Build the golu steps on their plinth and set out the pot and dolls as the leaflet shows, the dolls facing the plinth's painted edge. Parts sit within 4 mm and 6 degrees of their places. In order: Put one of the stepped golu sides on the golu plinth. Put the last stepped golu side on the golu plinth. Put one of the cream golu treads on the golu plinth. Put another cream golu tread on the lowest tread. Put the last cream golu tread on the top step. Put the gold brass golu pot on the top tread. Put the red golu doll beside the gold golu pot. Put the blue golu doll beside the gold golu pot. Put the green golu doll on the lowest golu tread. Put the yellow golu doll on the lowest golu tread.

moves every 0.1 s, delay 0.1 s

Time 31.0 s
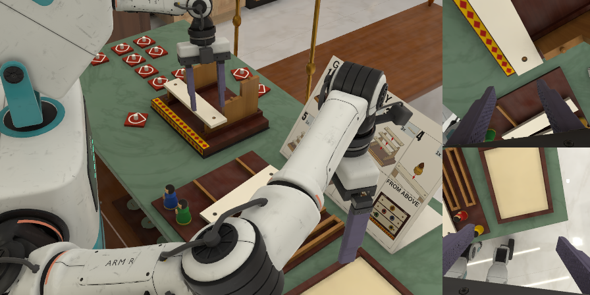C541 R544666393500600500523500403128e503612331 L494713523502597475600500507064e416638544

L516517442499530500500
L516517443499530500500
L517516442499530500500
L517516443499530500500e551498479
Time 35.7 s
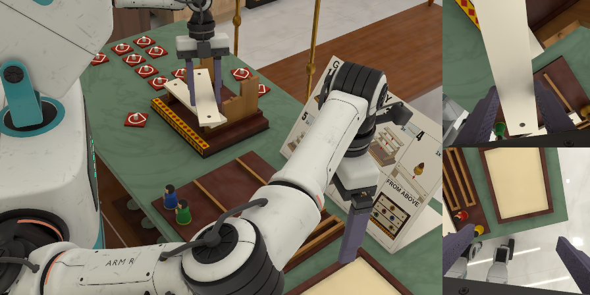C541 R544666393500600501523500403128e504612331 L490705541508596474595500531053e411639545

L511496561501473500500
L511497551502478500500
L510497539502483500500
L506498522502491500500e509494499
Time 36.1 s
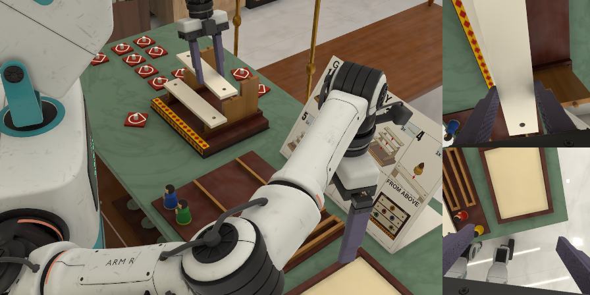C541 R544666393500600500523500403128e504612331 L493704559515596478583500556053e414638545

L503499507501497500500
hold
hold
L503510502
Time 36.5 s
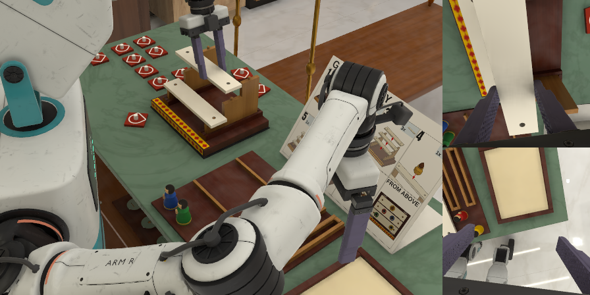C541 R544666393500600500523500403128e504612331 L494704561515597479581500559053e415637544

L506520504
L506522504
L505518503
L503513502
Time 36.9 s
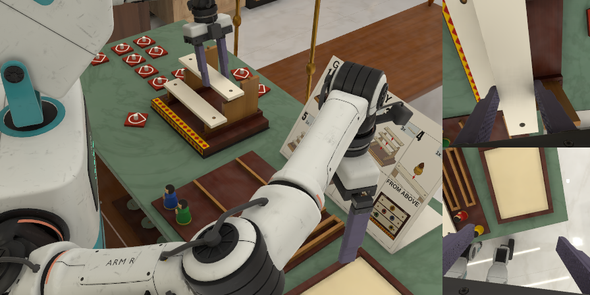C541 R544666393500600500523500403128e504612331 L496712563515597479581500558053e419639544

L501510501
L500508500
L500508500
hold
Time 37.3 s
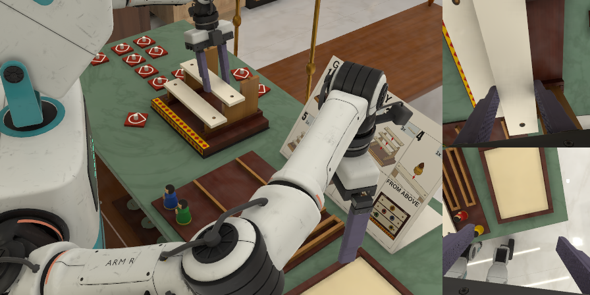C541 R544666393500600500523500403128e504612331 L497716563515597479581500558053e420640544

hold
hold
L500502501500500500511
hold
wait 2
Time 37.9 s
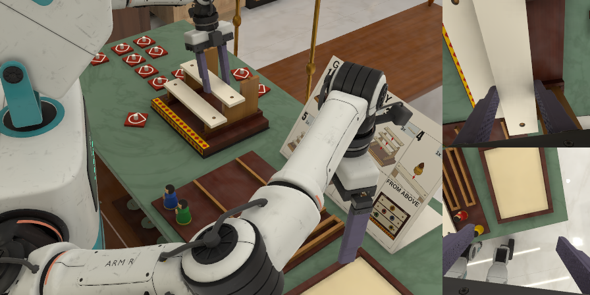C541 R544667393500600500523500403128e504612331 L497717563515597479581500558064e420640544

hold
L499500499
hold
hold
